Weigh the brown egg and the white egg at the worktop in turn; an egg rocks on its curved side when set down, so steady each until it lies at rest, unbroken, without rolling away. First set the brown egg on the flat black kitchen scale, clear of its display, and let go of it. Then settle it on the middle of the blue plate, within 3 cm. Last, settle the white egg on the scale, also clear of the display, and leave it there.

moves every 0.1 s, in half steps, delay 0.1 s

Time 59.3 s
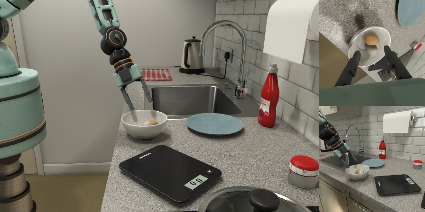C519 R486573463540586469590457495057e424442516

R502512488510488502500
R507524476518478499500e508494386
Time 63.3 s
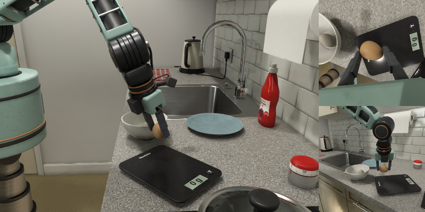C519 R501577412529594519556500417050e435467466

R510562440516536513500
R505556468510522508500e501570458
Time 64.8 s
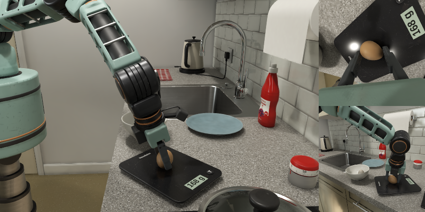C519 R503589402525594523537513408050e437488454

hold
hold
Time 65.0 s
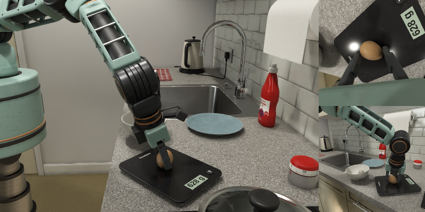C519 R503589402525594523537513408050e437488454

hold
hold
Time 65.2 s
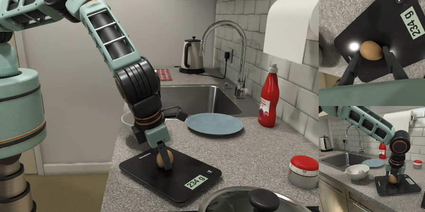C519 R503589402525594523537513408050e437488454

hold
R500500500500500500503
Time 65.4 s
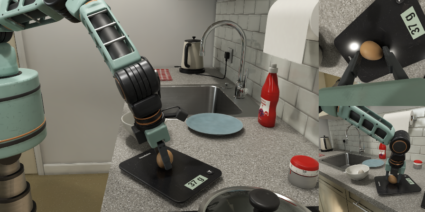C519 R503589402525594523537513408050e437488454

hold
hold
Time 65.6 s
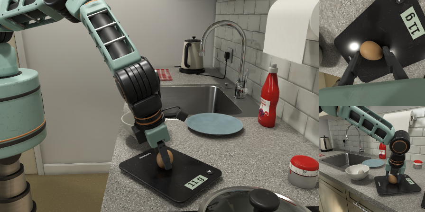C519 R503589402525594523537513408050e437488454

hold
R498500500500500500506
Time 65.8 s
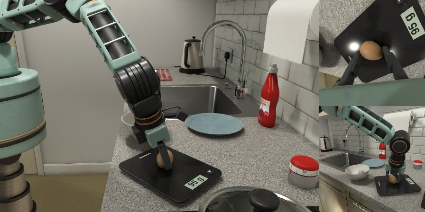C519 R503589402525594523537513408051e437488454

R498498500
R498496500500500500503
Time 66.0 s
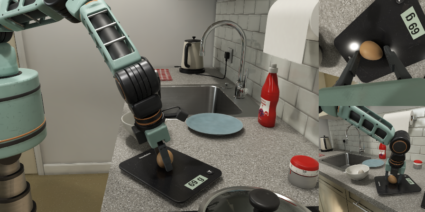C519 R503590402525594523537513408056e437488454

hold
R500496500500500500503
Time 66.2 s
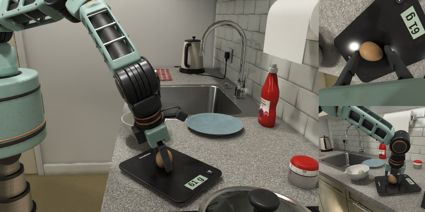C519 R503589402525594523537513408060e437488454

hold
R498496498500500500504
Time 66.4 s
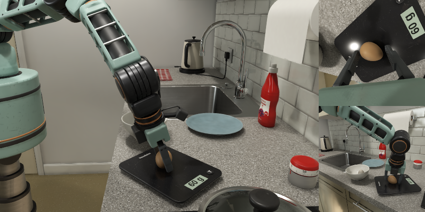C519 R503589402525594523537513408063e437487454

hold
R498496498
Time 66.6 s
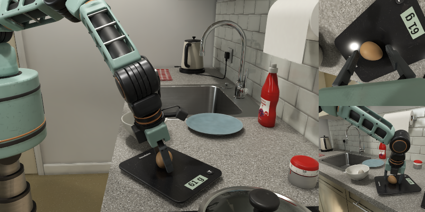C519 R503589402525594523537513408067e437487454

hold
hold
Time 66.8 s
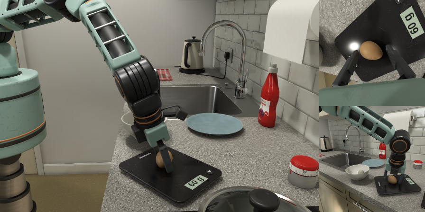C519 R503589402525594523537513408067e437487454

hold
R494478496498494498504
R488462494496486498500
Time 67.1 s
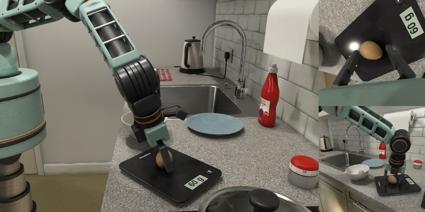C519 R503589402525594523537513408067e437487454

R488456494492466494500
R490466496488446492500
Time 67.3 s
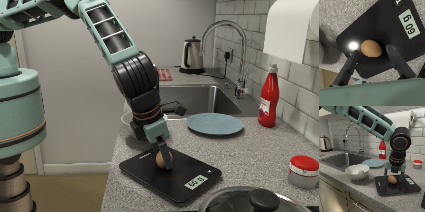C519 R502586401525594523539512409067e437485454

R494476496484430489500
R498482498482424487500
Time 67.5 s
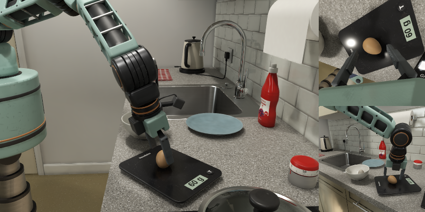C519 R501583401524594523554507416071e436483454

R500484500482420487500
R504486502484424489500
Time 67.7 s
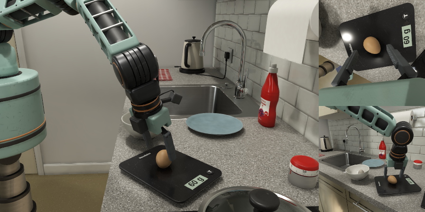C519 R501582401522595523567502426071e436482453

R504490500488444492500
R502494500
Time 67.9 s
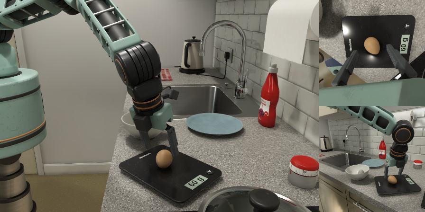C519 R502580401520595523584495446071e436482453

R500496500498488498500
hold
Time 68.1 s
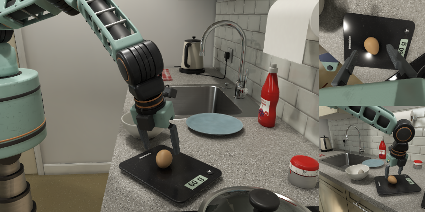C519 R502580401519595523588493454071e436483453

hold
hold
R500512504500490496478e496502492
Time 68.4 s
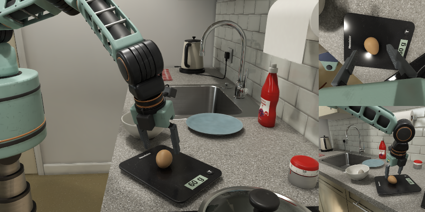C519 R502580401519595523589493454071e436483453

R502524508500480494500e496512486
R504540512500476494500
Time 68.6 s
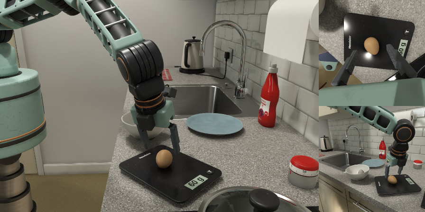C519 R502580401520595524589493455071e435483453

R508548512498480496500
R510550514500488496500
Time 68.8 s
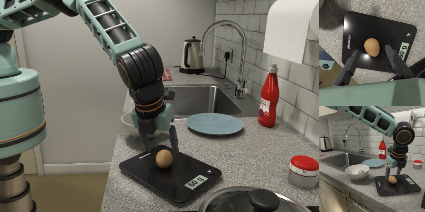C519 R502582401520595525591492460063e435484451

R510544512
R506530510500498498500
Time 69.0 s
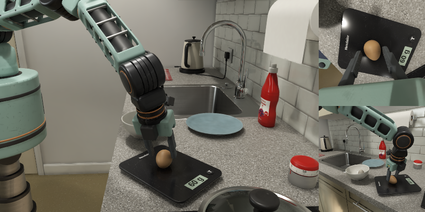C519 R503587403519595525593490466049e436487451

R502516506
hold
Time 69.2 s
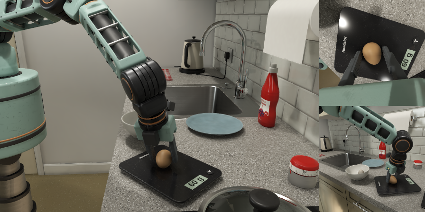C519 R503590403520595526594490466049e436489451

R498502500500500500490
hold
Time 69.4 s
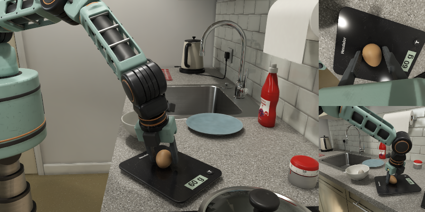C519 R504591404520595526594489466049e436490451

hold
R500498500
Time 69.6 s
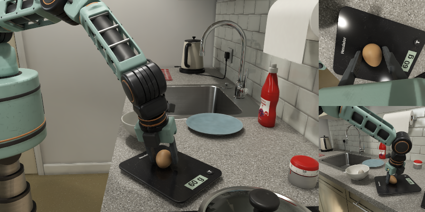C519 R504591404520595526594489466045e436490451

R500498500500500500497
hold
